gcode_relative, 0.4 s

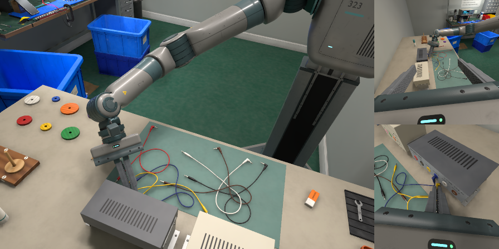R 761 -410 18, 37 60 -72, 74 -65 -16, 3. L 690 47 343, -3 -91 -42, -99 -2 11, 128. Camera 1031 -165 629, -68 -29 -68, -45 89 8

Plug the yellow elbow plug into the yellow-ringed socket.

T1 G91 G1 X-3.8 Y-3.1 Z0.5 A0.0 B0.1 C-9.9 S0.1
